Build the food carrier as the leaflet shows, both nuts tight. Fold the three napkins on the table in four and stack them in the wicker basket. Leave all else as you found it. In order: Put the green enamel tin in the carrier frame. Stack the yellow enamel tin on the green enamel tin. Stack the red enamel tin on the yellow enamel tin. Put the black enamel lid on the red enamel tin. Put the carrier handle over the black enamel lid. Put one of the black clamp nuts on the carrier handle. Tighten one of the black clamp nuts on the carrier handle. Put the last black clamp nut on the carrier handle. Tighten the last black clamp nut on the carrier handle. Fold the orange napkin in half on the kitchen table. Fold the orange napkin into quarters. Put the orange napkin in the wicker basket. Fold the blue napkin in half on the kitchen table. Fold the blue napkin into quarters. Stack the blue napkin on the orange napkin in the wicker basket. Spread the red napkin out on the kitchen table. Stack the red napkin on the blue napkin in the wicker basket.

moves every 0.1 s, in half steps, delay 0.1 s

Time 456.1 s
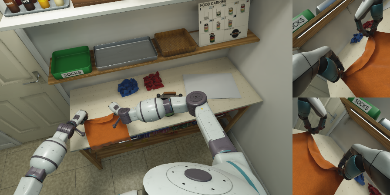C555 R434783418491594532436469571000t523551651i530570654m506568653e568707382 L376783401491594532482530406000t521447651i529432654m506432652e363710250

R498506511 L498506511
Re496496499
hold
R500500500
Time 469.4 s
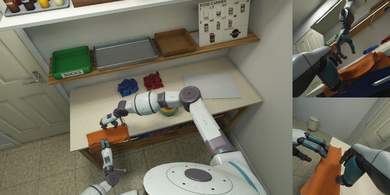C555 R424792389494600499400494492047t521524653i530592655m506592654e557696382 L420808358470556577520583447077t521491653i530393655m506394655e383747215

R463516509500472500500 L534540505527488511500
R469514507502480499500 L525532506520490510500
R481510507502486499500 L517520505515494505500
R490504502
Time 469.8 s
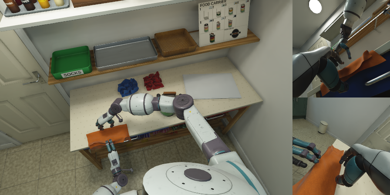C555 R416795391495600498403495475047t521524653i530592655m506592654e549708378 L426814359460539583516592465077t521491653i530393655m506394655e397763218

hold
hold
hold
hold
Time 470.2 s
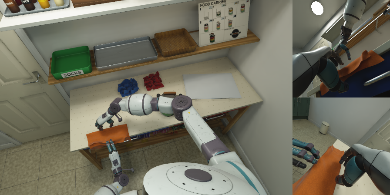C555 R416795391495600499404495473047t521524653i530592655m506592654e547710377 L426815359460538584516593466077t521491653i530393655m506394655e399765219

hold
hold
L491502512t500498500i500502500m500502500
L482504526t500495500i500501500m500501500
L482504534t500487500i500506500m500504499
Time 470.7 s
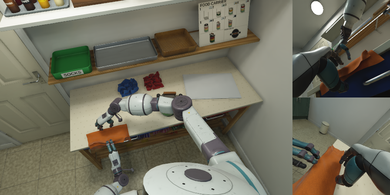C555 R416796391495600499404495473047t521524653i530592655m506592654e547710377 L426815359460538584516593466077t521491653i530393655m506394655e399765220

L488504536t500497500i500502500m500503500
L493504528t500498500i500504500m500505500
L496502518t500498500m500501500e500502517
L498498507t501489499i500507499m500503499
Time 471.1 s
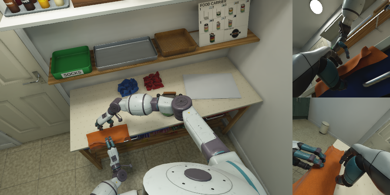C555 R416796391495600499404495473047t521524653i530592655m506592654e547710377 L423816367460538584516593466065t521483653i530397655m506398655e400767224

L500494500t500499500i500502500m500503500
L502494495t500499500i500504500m500505500
L502492493t499500500i500505500m500504500
L502490493t500497500i500505500m500505500
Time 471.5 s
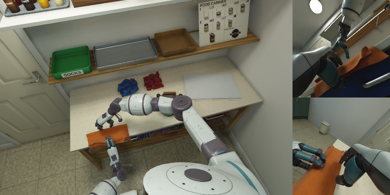C555 R416796391495600499404495473047t521524653i530592655m506592654e547710377 L423815368460538584517593466057t522479653i530402655m506402654e399766225

L504490492i500505500m500505500
L502488493t500497500i500504500
L502490493t500497500i500505500m500505500
L502492493t500497500i500505500m500505500
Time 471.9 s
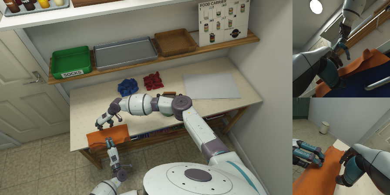C555 R416796391495600499404495473047t521524653i530592655m506592654e547710377 L423813366460538584517593466048t522477653i530408655m506408654e398765223

L502492493t500497500i500505500
L502492493t500497500i500504500m500505500
L502492495t500497500i500504500m500505500
L502496495t500496500i500504500
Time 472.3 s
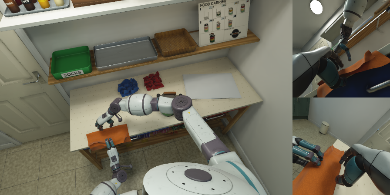C555 R416796391495600499404495473047t521524653i530592655m506592654e547710377 L424811365460538584516593466039t522473653i530414655m506413654e397764222

L501496496i500504500m500504500
L501498496t500496500i500504500m500504500
L501498497t500496500
Lt500496500
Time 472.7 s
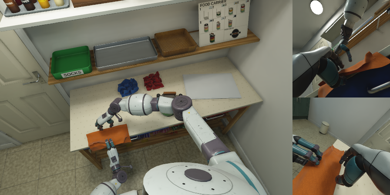C555 R416796391495600499404495473047t521524653i530592655m506592654e547710377 L424810364460538584516593466032t522470653i530418655m506418654e397764221

Lt500496500
Lt500496499i500504499m500501499
Lt500493498i500506498m500503499
Lt499499500i500499500m500500501
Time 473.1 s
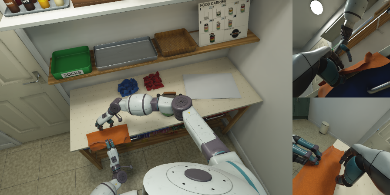C555 R416796391495600499404495473047t521524653i530592655m506592654e547710377 L424810363460538584516593466024t522465653i530421654m506420654e397764221

Lt500499500i500499500m500500501
Lt500498500i500501500
Lt500501501i500498501m500499500
hold
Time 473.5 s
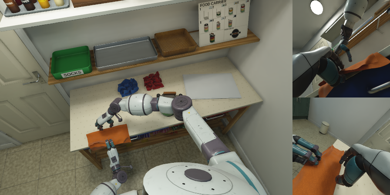C555 R416796391495600499404495473047t521524653i530592655m506592654e547710377 L424810363460538584516593466020t522462652i530422654m506421655e397764221

hold
hold
hold
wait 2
R503520497501500497500 L501500497t500499500i500501500
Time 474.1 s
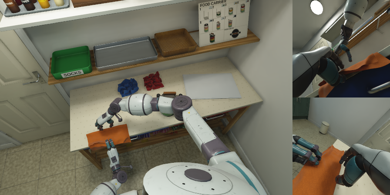C555 R416796391495600499404495473047t521524653i530592655m506592654e547710377 L424810363460538584516593466023t521464653i530420655m506420655e397764221

R506540494502500493500e487506494 Lt500494499i500504499m500502499
R506546494e487512492 L501502496t500498500i500502500m500502500
R502532499e491512493 L499504498t500496500i500505500m500505500
R502524499 L501506497t500497500i500504500
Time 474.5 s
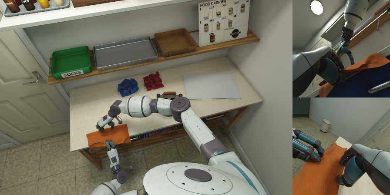C555 R417803390498600499404498473047t521524653i530592655m506592654e545711376 L424810363460538584516593466018t521461653i530423655m506421654e397764221

R500518500 L502506499t500496500i500506500m500505500
R500512500 L502504499t500496500i500506500m500505500
R499508498t500502500i500498500m500498500 L502504499t500496500i500505500m500505500
Rt500504500m500499500 Lt500496500i500506500m500505500
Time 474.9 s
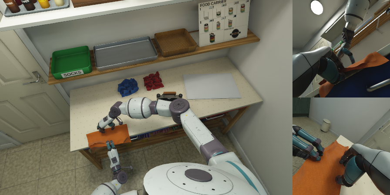C555 R417806390498600499404498473047t521524653i530592655m506592654e544714374 L424811363460538584516593466009t522457653i530428655m506427655e397764221

Rt501508499i500496499m500498499 Lt500496500i500506500m500505500
R500506500t501515498i500492499m500496499 Lt500496500i500506500m500505500
Rt502521496i499488498m500494499 L498500501t500495500i500508499m500505500
Rt502523495i499487498m500493499 Lt500493499m500506499
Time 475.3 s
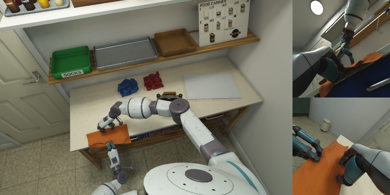C555 R417806391499600500404498473036t521531652i530586654m506589654e544714374 L425812362460538584516593466001t521454654i530433656m506433655e398764221

Rt502519495i500489498m500493499 Lt500498499i500505498m500506499
Rt501510497m500494499 Lt501486496i499511496m500504498
R500502500t500502500i500497500 Lt502476492i499517494m501507497
Rt499497502i500500501m500497500 Lt504467488i499520491m501508495
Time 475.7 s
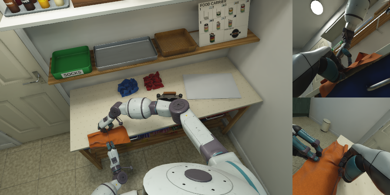C555 R417807390498600499404498473006t524551648i530574652m506581652e544714374 L424811362460538584516593466000t521456655i530437655m506437655e397764221

R501502502501500502500t499496503i500501501m500499501 L500502500
R500504500t499496502m500499501
R500504500m500499501 Lt504470488
Rt499499501
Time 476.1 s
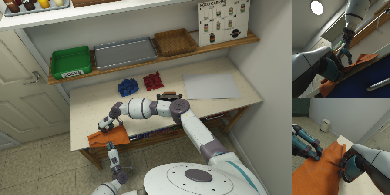C555 R417807390497600500404497473010t523547650i530574653m506579653e545715374 L425812362460538584516593466000t520453654i527435655m506436654e397764221

R500504500498500501500t500500501i500499500m500498500
Rt500508498i500494499m500496499
Rt502517494i500489497m501493498
Rt502517494i500489497m501493498
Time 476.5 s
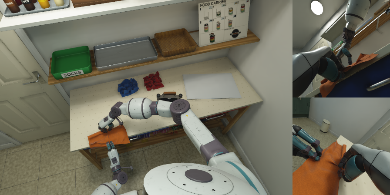C555 R417806390497600499404497473006t522548651i530572653m506576653e545715374 L425812362460538584516593466000t520453654i527435655m506436654e397764221

Ri500491497m500494499
Rt501513495i499490497m500495499
Rt501514495m500495499
Ri499489496m500495498
R501506502t502515494i500488496
Rt502515494m500494498
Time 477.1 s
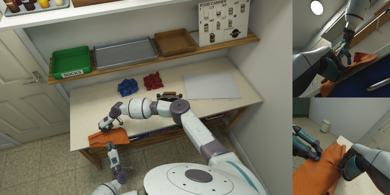C555 R417806390497600499404496473000t522552650i529571653m506572653e545715374 L425812362460538584516593466000t520453654i527435655m506436654e397764221

hold
Rt502516494
Ri499488496m501494498
hold
Ri499487496
Rt502517493i500487495
Ri500487495
Rt502518493i500487495m500494498
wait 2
Ri499486495m500493497
Rt502518493
hold
Rt502519492
R501504502i500486494 L498498501
R501500502 L498494501
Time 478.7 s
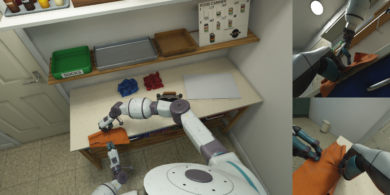C555 R417806390496600499404496473000t522552651i529569654m506570653e545715374 L425811362460538584516593466000t520453654i527435655m506437654e397764221

R501494502 L499488503
R503486501 L501484502
R503482501 L501482502
R503482501t503514494 L500482500
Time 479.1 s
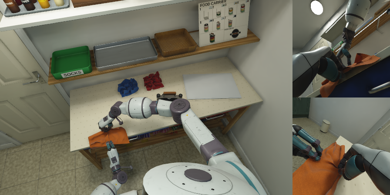C555 R416804390496600499404496473000t521557649i529567653m506568652e546714375 L424809363460538584516593466000t520453654i527435655m506437654e397763220

R500480500 L500482500
R500482500 L498484501
R500488500 L498488501
R498490501t501492504i500501501m500502502 L500492500
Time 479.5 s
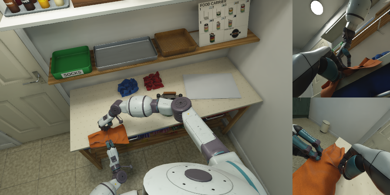C555 R417800390497600499404497473000t520557649i529568653m506566652e547712376 L424805363460538584516593466000t520453654i527435655m506437654e395762220

Rt501494504i500499501m500500502
Ri500499501m500499502
Rt501499501i500497500m500497501 L500500500
Rt501501500i500499500m500501500
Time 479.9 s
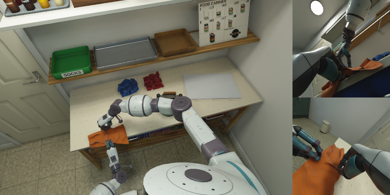C555 R417799390497600499404497473000t520551652i530568654m506567654e547711376 L424804363460538584516593466000t520453654i527435655m506437654e395761219

Rt502512496i500492497m500497498
Rt503521492i500486495m501494497
Rt503524490i499484493m501492497
R500500500t503519492i499487494m500496498 L500500500
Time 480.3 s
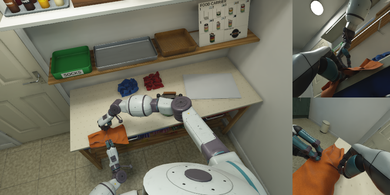C555 R417799390497600499404497473000t521554652i530566654m506564653e547711376 L424804363460538584516593466000t520453654i527435655m506437654e395761219

R500498500500506500500t502504497i500500498m499506500
R501496502500512500500t500479502i501516502m499520503
R501496502500520500500t501471501i501527501m499525502
R499496503501524502500t501471502i500524501m500518500
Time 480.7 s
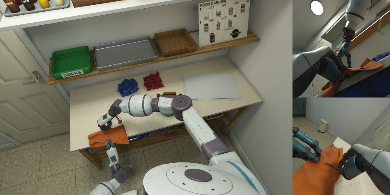C555 R417798391497600499403497477000t521553651i530570654m505569653e547710377 L424804363460538584516593466000t520453654i527435655m506437654e395761219

R499494504501526502500t500480500i500516499m501514499
R501492504501526502500i500506500m501509500e502452512
R501494504500528500500i500502500
R499494504500528500500
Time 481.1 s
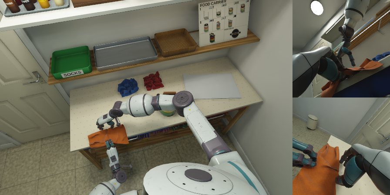C555 R417797392496600500400496498052t521522653i530595655m506593654e549702379 L424804363460538584516593466000t520453654i527435655m506437654e395761219

R499494503500526500500t500501500i499499500
R499492503501526502500t500501500e499476504
R499492503501526502500e508500504
R503498501500526500500e509510501
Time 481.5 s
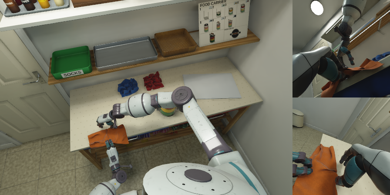C555 R416795392495600501402495518053t521522653i530594655m506595655e547693380 L424804363460538584516593466000t520453654i527435655m506437654e395761220

R501496504500522500500
R499494504502516499500
R500500500
hold
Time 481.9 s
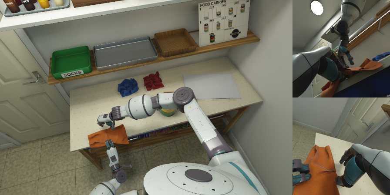C555 R417795393495600501405495531053t521522653i529594655m506595655e549695380 L424804363460538584516593466000t520453654i527435655m506437654e395761220

hold
hold
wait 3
R495518493499496496500
R493536488497494491500 L499500503
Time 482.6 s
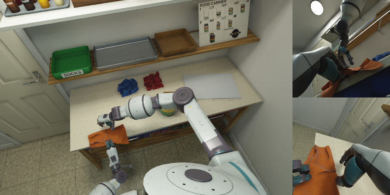C555 R417795393495600502405495531053t521522653i529594655m506595655e549695380 L424804363460538584516593466000t520453654i527435655m506437654e395761219

R494542489497494492500
R497532497e483512493 L498500505
R501526502 L500500506
R500520500500500500500 L500498506
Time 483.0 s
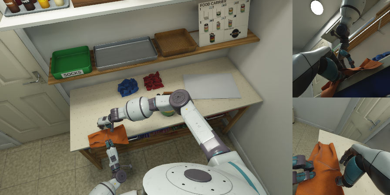C555 R416801391500600500404500528053t521522653i529594655m506595655e544698378 L424804363460538584517593466000t520453654i527435655m506437654e395761220

R502518499 L499500504
R500512500 L498500505
R500508500 L498500505
R499508498t500501500i500498500m500498500 L498500505
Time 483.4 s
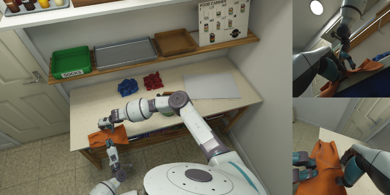C555 R416806391500600500404500528053t521522653i529594655m506595655e543700378 L424804365460538584516593466000t520453654i527435655m506437654e395762221

Rt500503500i500497500m500499500 L498502505
Rt501508499i500494499m500497499 L498502505
Rt501515498i500489498m500495499 L498500507
R502506499t502521496i500485497m500492498
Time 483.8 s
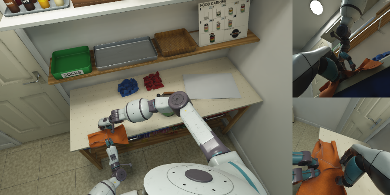C555 R416806391500600500404500528050t521523653i529593655m506594655e543701378 L424804366460538584516593466000t520453654i527435655m506437654e395762221

Rt502520495i500485497m500492498 L499500504
Rt501514497m500493499
Rt500502500i500496500
Rt499496502i500501501m500498501
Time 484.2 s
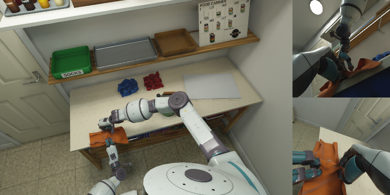C555 R416807391500600500404500528015t523546648i529577652m506584652e543701378 L423804367460538584516593466000t520453654i527435655m506437654e396762222

Rt499493503i500503502m500501501
Rt499489503i500507502m500503501
Rt499487503i501510502m500504501
Rt499488502i501510502m500503501
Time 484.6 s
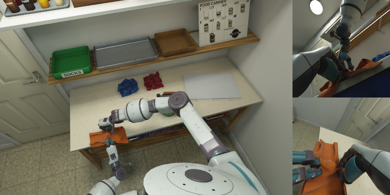C555 R416806391500600500404500528018t522541651i529577653m506583653e543701378 L423804367460538584516593466000t520453654i527435655m506437654e396762222

Rt499490502i501509502
Rt499494501i500505501m500499500
Rt500496501i500504501
R500506500t500501500i500501500m500499500
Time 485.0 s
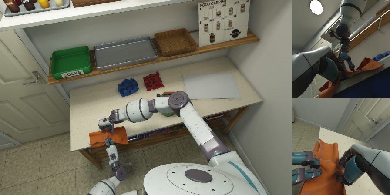C555 R416806391500600500404500528035t521531653i530585654m506585654e543701378 L423804367460538584516593466000t520453654i527435655m506437654e396762222

Rm500501500
Rt501507499i500497500m500499500
Rt501513497i500493498m500497499
Rt502520495i500489497m500494498
Rt502520494i500486496m500493498
hold
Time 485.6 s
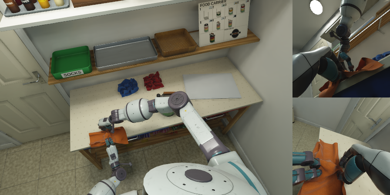C555 R416806391500600500404500528019t522542651i530580653m506583653e543701378 L423804367460538584516593466000t520453654i527435655m506437654e396762222

Rt501509497i499492498m500495499
R500502500t500505499
Rt500506499i500494499m500497500
Rt501508498i500492498m500497500
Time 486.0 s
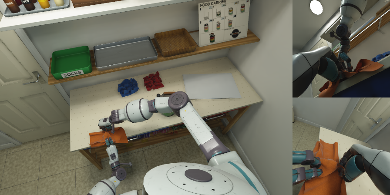C555 R416807391500600500404500528002t523553648i530573651m506577652e543701377 L423804367460538584516593466000t520453654i527435655m506437654e395762222

Rt501509497i500491498m500496500
Rt502510497i500490498m500496500
Rt502511496
Rt502512496i500489497m500496499
Rt502513495i499488496m500496499
hold
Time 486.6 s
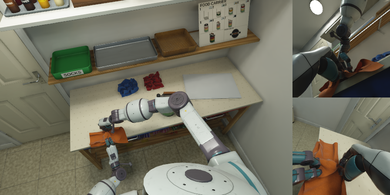C555 R416806391500600500404500528000t522553649i530571653m506571652e543701377 L423804367460538584516593466000t520453654i527435655m506437654e396762222

Rt502514495i499488496
Ri500487496m500497499
hold
Rt502515494m500496499
Rt502516494i499486495
Rm501496499
hold
Rm501496499
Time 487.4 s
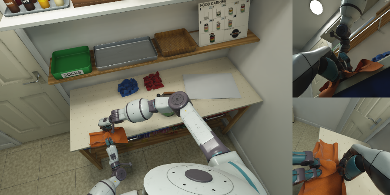C555 R416806391500600500404500528000t522552650i530571654m506570653e543701378 L423804367460538584516593466000t520453654i527435655m506437654e396762222

R500502500m500495498 L499498503
R501498502500500500500t503517493 L499496503
R501492502i500485494 L498494501
R499484504501500502500 L500492500497500499500
R499480504 L502490499
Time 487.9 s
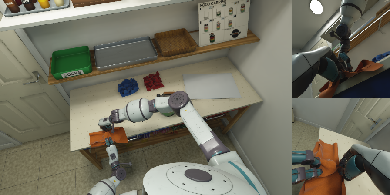C555 R416806391500600500404500528000t522552650i530571654m506569653e544700378 L423803367460538584517593466000t520453654i527435655m506437654e395762222

R499480504501500502500 L502490499
R499482504 L500492500
R499482504501500502500e504484505 L500492500497500499500
R499482504 L500492500
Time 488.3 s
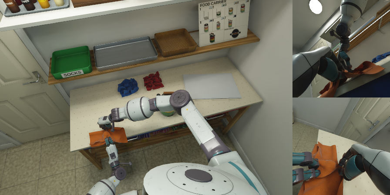C555 R416801392498600501404498528000t522553650i531571654m506569653e545698379 L423801367460539583517592465000t520453654i527435655m506437654e394761221

R499482504501500502500 L500492500
R501486502 L502492499
R501488502 L502492499498500501500
R499484504 L501488502497500499500
